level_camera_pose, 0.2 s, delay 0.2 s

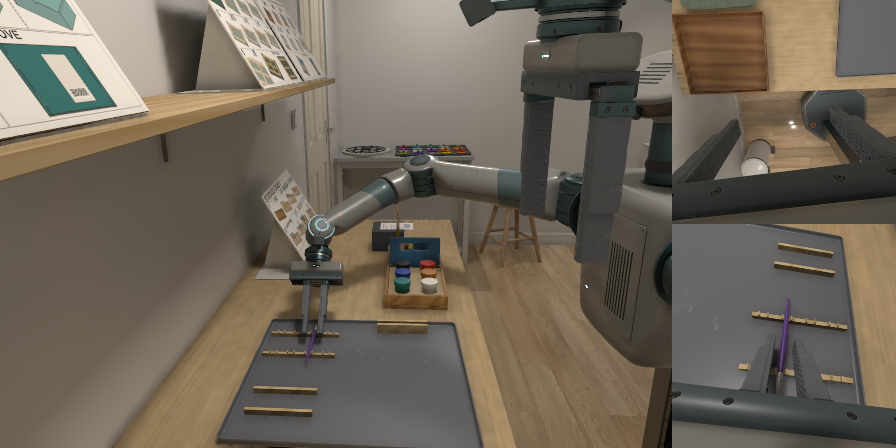R -76 589 1066, -8 70 -71, -99 0 11, 25. L 206 151 463, 0 100 0, 2 0 100, 128. Base. Camera 627, -1 30 95, 100 4 0
R481647516492570429401500511025 L551538366500600500502500600128 B500500500

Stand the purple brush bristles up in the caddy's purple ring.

R481651516492570429401500511025 L552538366500600500502500600128
